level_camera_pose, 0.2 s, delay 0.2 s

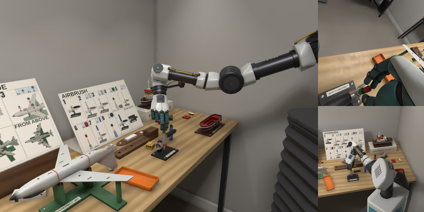R 20 398 942, 0 100 0, 4 0 -100, 17, tips 15 31 125, 25 64 125, 6 64 125, -10 41 60, -22 41 54. Base. Camera 538, 0 31 95, 100 0 0
R505600485500600500504500400017t500500500i500500500m500500500r500500500l500500500 B500500500

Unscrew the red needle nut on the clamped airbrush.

R506600485500600500473500404016i499500500m500499500r500500505l500499504
